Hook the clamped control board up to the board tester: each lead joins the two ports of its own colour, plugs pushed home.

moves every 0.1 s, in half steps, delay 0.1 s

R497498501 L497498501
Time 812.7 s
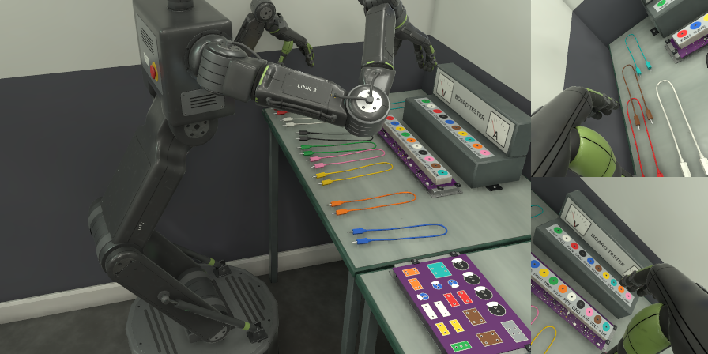C534 R586641581499600501591500541096t515488623i521606624m504606625r487607622l472604602e549635508 L522675667500600499409500459096t515512623i521394624m504394625r487393622l472396602e456688656

Rm500498500
Ri498500500m500481499r500489501l500498501
Ri496500500m500456485r500458494l502476507
Ri495500500m502445462r502437467l506446496 L498498499
Rm502459456r503450448l507439468
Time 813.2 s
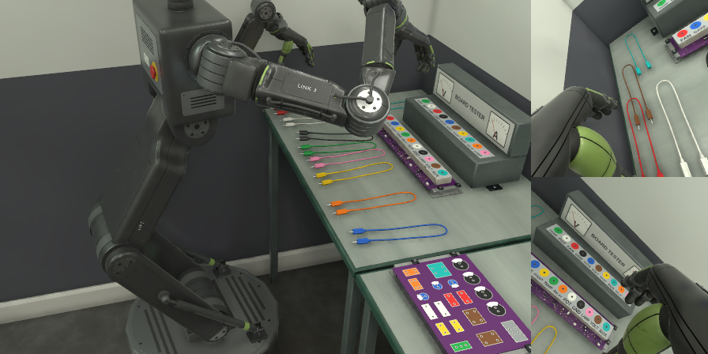C534 R586641581499600501591500541080t515488623i517606624m504561609r488562613l474576609e549635508 L522675667500600499409500459096t515512623i521394624m504394625r487393622l472396602e456688656

Ri498500500m502483469l505462455
Rl501489465
Rm500499494l500500486
Rt500501500i500499500m500500496r500501495l500501494 Lt500499500i500501500m500501500r500501500l500501500
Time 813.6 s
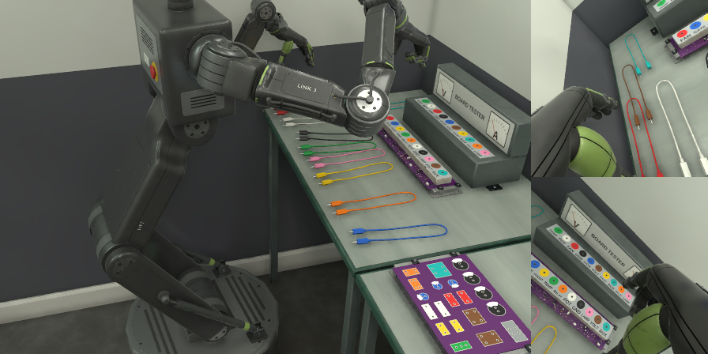C534 R586641581499600501591500541072t515488623i515605624m506544577r490540571l478538563e549635508 L522675667500600499409500459096t515512623i521394624m504394625r487393622l472396602e456688656

R493502493501500503500t500512501i500489501 L496498495499502497500t500489501i500512501m500512500r500512500l500509505
R486510484500502507500t500514501i500488501 L492496486502506494500t500488501i500514501r500512500l500508504e485504505
R478520472498504515500t500513499i500485495r500500499e493492470 L483496470503510492500t500486501i500513500m500512500r500512500e469506511
R470530462496506521500t500511493i500486488e490490460 L473500457502514489500t500487500i500512500m500512500r500512500l501511503e460512503
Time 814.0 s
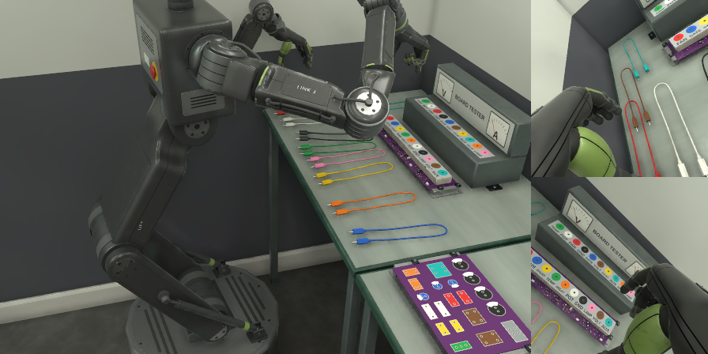C534 R584644578493600500592506539051t515502624i516591624m506544575r490541566l478539560e548634504 L520675664503600500407503463077t515499624i521409625m504406625r487406622l472406607e453689657

R463538450496508526500t500513485i500487484e484492450 L461516447499516494500t500488500i500512500m500512500r500512500l500513502e452520486
R454548442497508531500t501510485i501490488e477498443 L448536443494516506500t500488500i500512500m500512500r500512500l500512501e443524474
R451546438497510534500t501511489i501490494 L441554451490512515500t500489500i500511500m500512500r500512500l500508499e438522470
R446542440496512536500t501511495i501490498 L440568460487510520500t500491500i500505500m500507500r500505500l500502499
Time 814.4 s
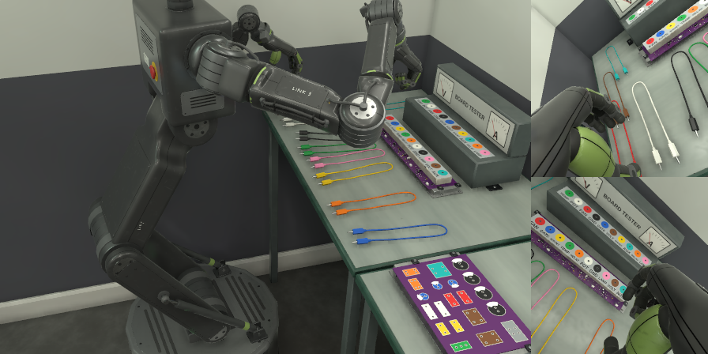C534 R574654566472596499590527533028t516516608i516574608m506544575r490540566l478539560e543634492 L510682652501600496404500473047t515484625i521424625m504421625r488421622l473421610e441693653

R441538444495512537500t501509498i501495500e474518460 L439574466487506525500t500498500i500504500m500505500r500505500l500503500
R440534445495512537500t501507499i501495500 L434574473486504526500t500497500m500503500r500503500l500503500
R438530449494512536500t500499499i501497499m500500499r500500499l500500499 L429570474486502526500t500497499i500504499
R436522452495512535500t500507497i502489495m500500497r500500497l501500498 L425566476487500527500t501486497i500508499m500504499
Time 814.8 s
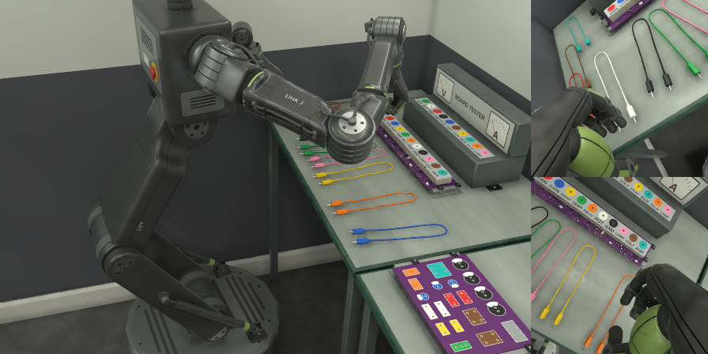C534 R560661553447585500582552523015t517526606i518567607m506544574r490540566l478539560e537637483 L496698645482597486405479478037t515479624i521428625m504427625r488426622l473424609e425696647

R434518455496512536500t500501500i500499500m501500500r500499500l501500500 L421562478487498527500t500496500i500502500m500502500r500501500e422490493
R434514458498512537500t500502501m500500501r500500501 L419560479487496527500t500503501i500497501m500499500e411476524
R434508465498512537500t501503500i500498500m500500501r500500501l500501500 L417556481487494527500e412466546
R434504470496514536500t500500501i499502501m500500501l500501500 L415556484489492529500m500499500e418458555
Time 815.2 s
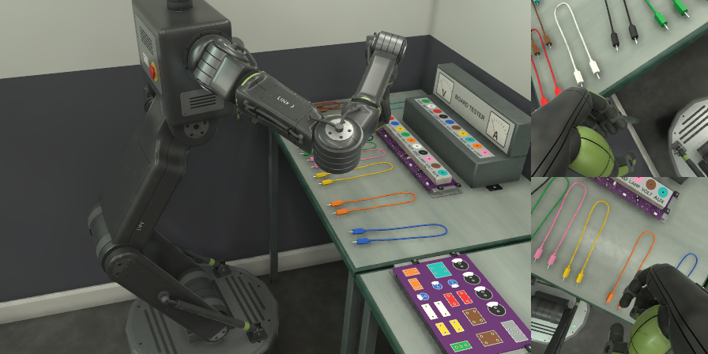C534 R545664544426567504567573515010t517529606i518564607m506544574r490540566l479539559e530635474 L477711639463590476412458478034t515477624i521428626m504427625r488427622l473425609e407692650

R436498474496514536500 L416556487488490530500e429460538
R508496510502496494500l500500501 L499498502500500500500
hold
hold
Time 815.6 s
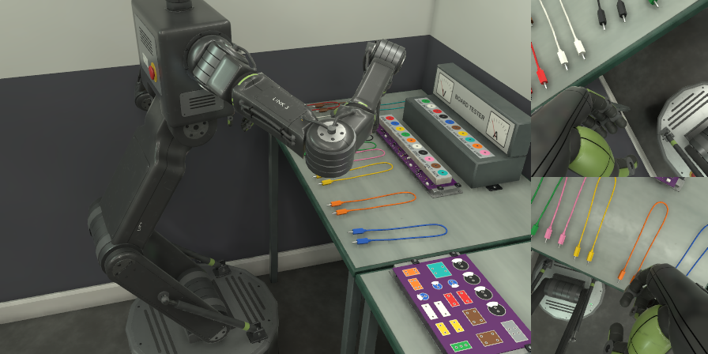C534 R543664544423564505564576514012t517528607i517566608m507544575r490540566l479540560e529635473 L475713638460588475413455478036t515479624i521428626m504427625r488427622l473425609e405691651

R500500500498500499500
L499498502
R499498502 B500500501
B501498510
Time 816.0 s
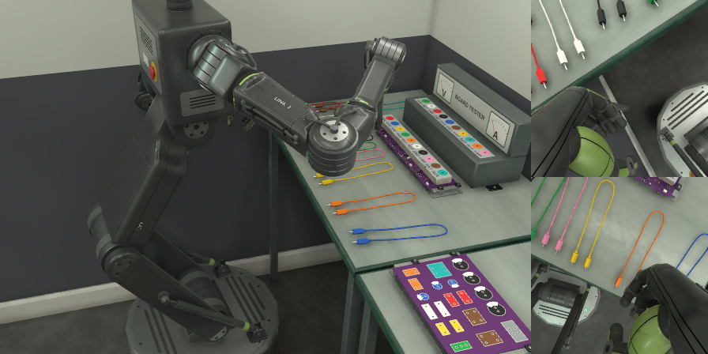C534 R543664543423564505564576514012t517528607i517566608m507544575r490540566l479539560e529635473 L475713638460588475413455478036t515479624i521428626m504427625r488427622l473425609e405691651

B501495527
B502492545
B503490556
B503490560
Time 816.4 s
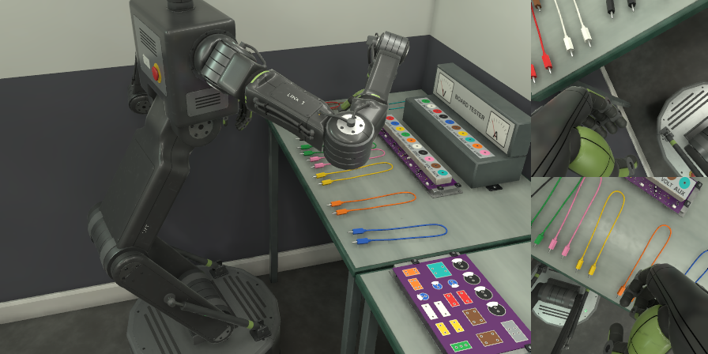C534 R548664553423564496562575521012t517528607i517566608m507544575r490540566l479539560e542635481 L469713640464588470416455468036t515479624i521428626m504427625r488427622l473425609e398691644

B503490557
B502492546
B502495530
B501498513
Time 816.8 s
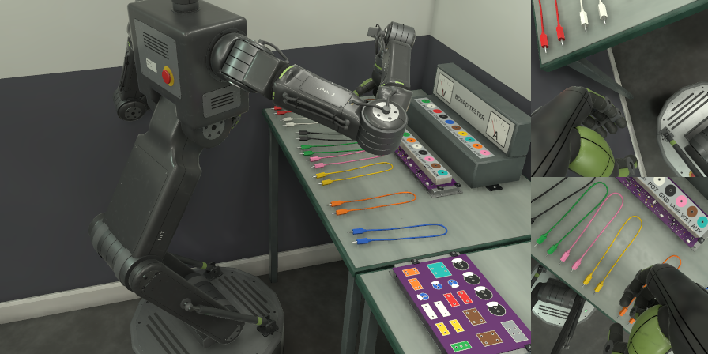C534 R553664565425564485558576530012t517528607i517566608m507544575r490540566l479539560e556635494 L462713640468588466422455457036t515479624i521428626m504427625r488427622l473425609e391691634

hold
hold
hold
hold
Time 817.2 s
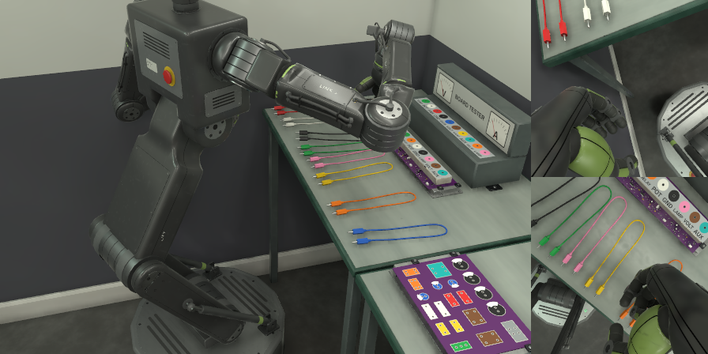C534 R552664566425564485558575530012t517528607i517566608m507544575r490540566l479539560e557635494 L462713640468588465422455457036t515479624i521428626m504427625r488427622l473425609e391691634

hold
hold
hold
R496496500499504502500 L491512499498496503500
R493494496498510506500 L486528496497490505500
